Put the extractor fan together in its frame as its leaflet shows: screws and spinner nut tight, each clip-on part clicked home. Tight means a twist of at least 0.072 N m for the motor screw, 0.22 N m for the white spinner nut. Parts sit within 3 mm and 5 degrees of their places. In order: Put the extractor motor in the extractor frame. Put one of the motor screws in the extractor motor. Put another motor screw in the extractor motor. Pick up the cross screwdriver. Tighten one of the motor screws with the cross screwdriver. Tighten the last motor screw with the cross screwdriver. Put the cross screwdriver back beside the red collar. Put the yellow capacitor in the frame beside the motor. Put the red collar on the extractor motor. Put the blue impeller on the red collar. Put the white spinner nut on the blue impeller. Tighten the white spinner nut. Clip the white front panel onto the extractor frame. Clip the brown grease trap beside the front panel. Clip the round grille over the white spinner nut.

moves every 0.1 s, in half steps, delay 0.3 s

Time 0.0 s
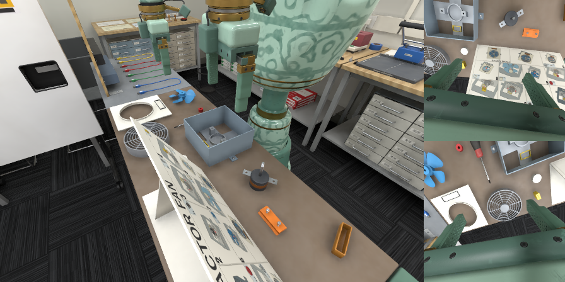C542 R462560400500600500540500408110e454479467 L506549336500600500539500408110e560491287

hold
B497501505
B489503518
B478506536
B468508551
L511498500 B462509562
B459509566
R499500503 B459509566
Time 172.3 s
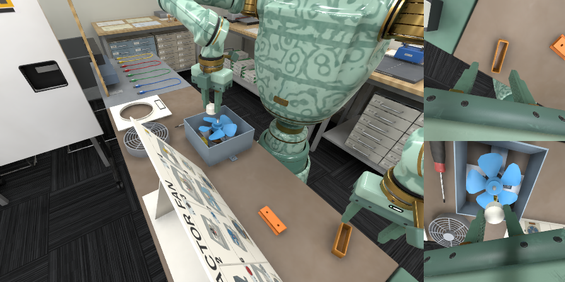C542 R501586380500600499584499446033e465512441 L577605294500600501423500563056e643522299

hold
hold
hold
R501516502
R501534502
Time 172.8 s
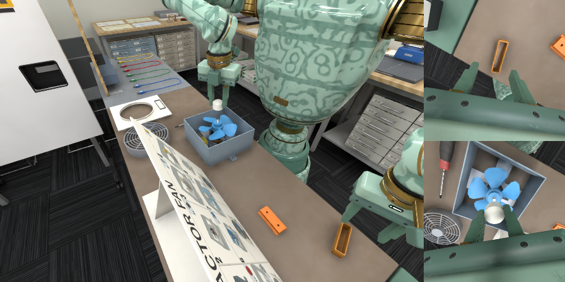C542 R505585384500600500592500461033e465510441 L577605294500600501423500563056e643522299

R501540502
R500534500
R501526502
R501518502
R500510500
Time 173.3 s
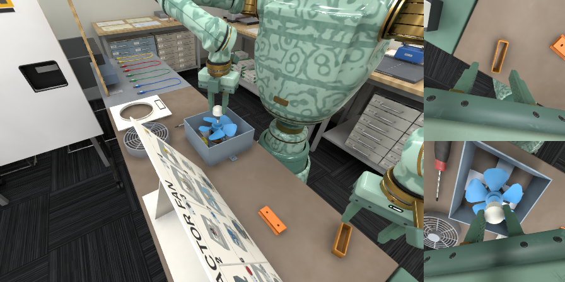C542 R505592384500600500592500461033e464514440 L577605294500600501423500563056e643522299

hold
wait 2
R501502502
R501506502
R501510502
R500512500
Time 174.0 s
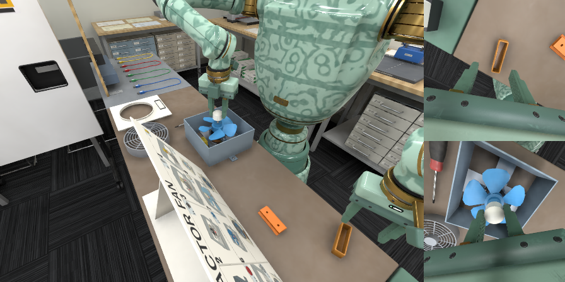C542 R505595384500600500592500461033e464516440 L577604294500600501423500563056e643522299

R500512500
R500510500
R501510502
R500510500
R498512501
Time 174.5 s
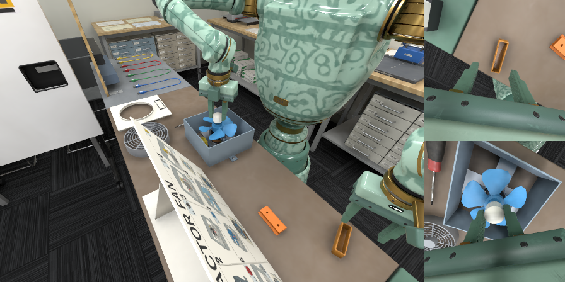C542 R505598384500600500592500461033e464518439 L577605294500600501423500563056e643522299

R500500500
hold
hold
hold
hold
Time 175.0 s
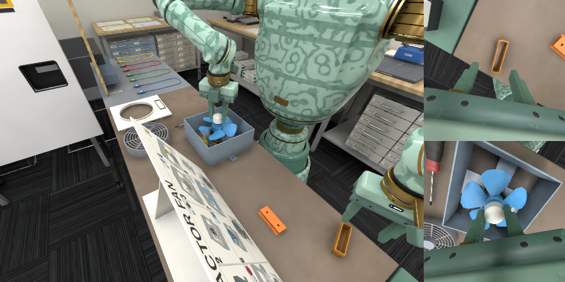C542 R505598384500600500592500461033e464518439 L577605294500600501423500563056e643522299

hold
R498502501500526500500
R498502501500558500500
R498502501500590500500
R498504501500610500500
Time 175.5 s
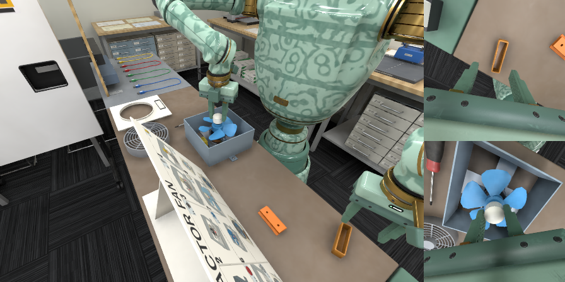C542 R505598384500600500592500460033e464518439 L577604294500600501423500563056e643522299

R498504501500620500500
R498504501500622500500
R498504501500624500500
R499504503500624500500
R499504503500624500500
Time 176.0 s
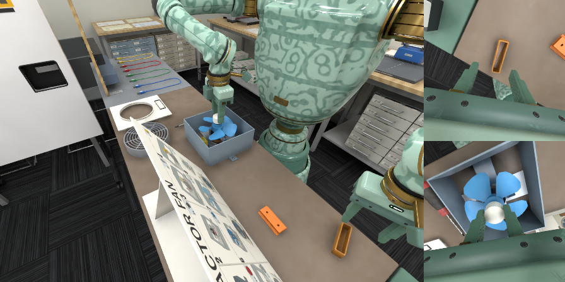C542 R505598384500600500527499404033e464524441 L577604294500600501423500563056e643522299

R499504503500624500500e501544513
R499504503500624500500
R499504503500624500500
R499504503500624500500
R500504504500622500500
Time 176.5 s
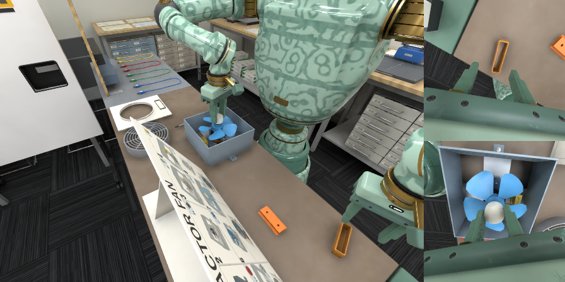C542 R505598383500600499426500432033e464533443 L577605294500600501423500563056e643522299

R500504504500622500500
R500504504500624500500
R500504504500624500500e512548508
R500504504502624499500e509536507
R501504504501622497500e503514503
